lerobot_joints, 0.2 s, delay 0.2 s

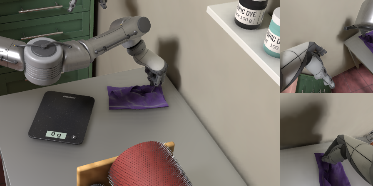R joints 67 54 -59 61 -135 74 -103, 804 -415 35, 10 2 -100, 62 -79 5, 0, tips 17 42 136, 18 56 136, 7 48 70, -11 46 62. L joints 102 22 -73 72 -113 82 -108, 665 -133 205, 0 0 -100, -100 0 0, 104, tips 9 10 133, 25 -112 135, 6 -113 135, -11 -113 131. Torso joints 678. Camera 121 -1441 1047, 39 65 -65, 89 -45 9
{"right_j1.pos": 67.5, "right_j2.pos": 54.3, "right_j3.pos": -58.7, "right_j4.pos": 61.1, "right_j5.pos": -134.7, "right_j6.pos": 73.9, "right_j7.pos": -102.5, "right_grip.pos": 0, "right_thumb_x.pos": 17.1, "right_thumb_y.pos": 42.5, "right_thumb_z.pos": 135.7, "right_index_x.pos": 18.2, "right_index_y.pos": 56.1, "right_index_z.pos": 135.8, "right_middle_x.pos": 7.1, "right_middle_y.pos": 47.6, "right_middle_z.pos": 70.1, "right_ring_x.pos": -11.4, "right_ring_y.pos": 46.1, "right_ring_z.pos": 61.8, "left_j1.pos": 102.1, "left_j2.pos": 21.9, "left_j3.pos": -73.0, "left_j4.pos": 71.7, "left_j5.pos": -113.1, "left_j6.pos": 82.4, "left_j7.pos": -107.7, "left_grip.pos": 100, "left_thumb_x.pos": 8.8, "left_thumb_y.pos": 9.9, "left_thumb_z.pos": 133.1, "left_index_x.pos": 24.9, "left_index_y.pos": -112.5, "left_index_z.pos": 134.8, "left_middle_x.pos": 6.5, "left_middle_y.pos": -112.6, "left_middle_z.pos": 135.3, "left_ring_x.pos": -11.4, "left_ring_y.pos": -113.2, "left_ring_z.pos": 131.3, "t1.pos": 678.5}

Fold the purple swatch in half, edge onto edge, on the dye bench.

{"right_j1.pos": 68.5, "right_j2.pos": 50.0, "right_j3.pos": -58.6, "right_j4.pos": 54.5, "right_j5.pos": -137.1, "right_j6.pos": 71.8, "right_j7.pos": -99.6, "right_grip.pos": 0, "right_thumb_x.pos": 18.1, "right_thumb_y.pos": 54.9, "right_thumb_z.pos": 131.7, "right_index_x.pos": 19.6, "right_index_y.pos": 46.4, "right_index_z.pos": 133.1, "right_middle_x.pos": 7.1, "right_middle_y.pos": 47.6, "right_middle_z.pos": 70.9, "right_ring_x.pos": -11.5, "right_ring_y.pos": 46.2, "right_ring_z.pos": 61.9, "left_j1.pos": 102.2, "left_j2.pos": 21.8, "left_j3.pos": -73.0, "left_j4.pos": 71.7, "left_j5.pos": -113.1, "left_j6.pos": 82.5, "left_j7.pos": -107.7, "left_grip.pos": 100, "left_thumb_x.pos": 8.8, "left_thumb_y.pos": 9.9, "left_thumb_z.pos": 133.1, "left_index_x.pos": 24.9, "left_index_y.pos": -112.5, "left_index_z.pos": 134.8, "left_middle_x.pos": 6.5, "left_middle_y.pos": -112.6, "left_middle_z.pos": 135.3, "left_ring_x.pos": -11.4, "left_ring_y.pos": -113.2, "left_ring_z.pos": 131.3, "t1.pos": 678.5}
